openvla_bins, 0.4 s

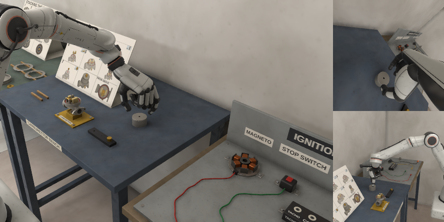R -104 -4 1290, -5 87 50, 97 15 -17, 41, tips 22 23 171, 22 109 171, 9 62 105, -14 57 94, -31 55 85. Camera 717, 4 -86 -51

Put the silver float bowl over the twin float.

128 130 128 128 128 129 77 128 128 128 128 128 128 128 128 128 128 128 128 128 128 128
